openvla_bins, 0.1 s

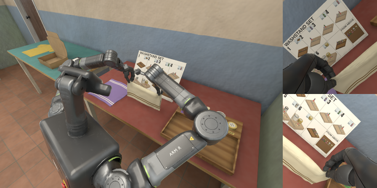R 103 -1 797, 2 77 64, 52 -55 65, 0, tips 14 50 123, 26 59 126, 5 65 124, -10 43 56, -22 41 51. L -81 -88 907, 2 77 64, -68 48 -55, 0, tips 17 -42 124, 24 -58 124, 9 -56 126, -10 -43 56, -22 -42 51. Base. Camera 707, -2 -77 -64

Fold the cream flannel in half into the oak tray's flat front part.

135 133 122 128 128 128 0 128 128 128 128 128 128 128 128 128 128 128 128 128 128 128 135 133 121 128 128 128 0 128 128 128 128 128 128 128 128 128 128 128 128 128 128 128 128 128 128
